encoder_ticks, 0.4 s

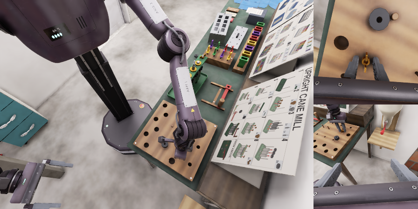R joints 49 87 -88 107 -10 23 55, 462 -284 213, 47 67 -57, 82 -57 0, 110. L joints 57 12 -82 36 -63 -18 -29, 557 154 14, 0 0 -100, -70 72 0, 31. Torso joints 829. Base. Camera 680 18 766, -47 20 -86, 53 84 -9
2609,3038,1049,3260,1937,2310,2670,110,2701,2189,1113,2452,1330,1845,1714,31,829,0,0,2048

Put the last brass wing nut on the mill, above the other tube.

2609,3038,1049,3260,1937,2311,2670,110,2701,2195,1114,2463,1328,1842,1719,31,829,0,0,2048
